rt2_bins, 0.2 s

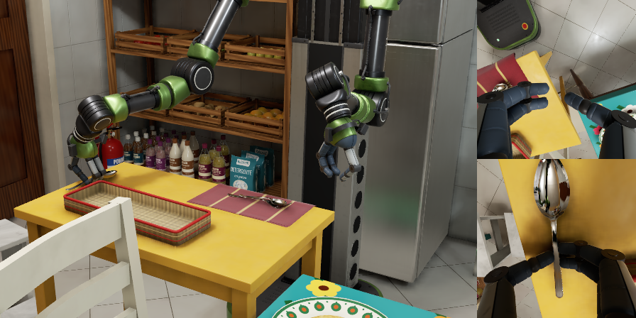R 608 -405 5, -9 0 -100, 1 100 0, 4, tips 0 -11 129, 12 10 130, -12 10 130. L 455 292 121, 0 0 -100, 46 89 0, 21, tips 0 20 129, 12 -18 131, -12 -18 131. Base. Camera 1774 865 666, -79 -52 -33, -55 84 0

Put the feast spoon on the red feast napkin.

0 126 133 149 128 128 146 255 128 128 128 128 128 128 128 128 128 128 128 128 128 128 128 213 128 128 128 128 128 128 128 128 128 128 128 128
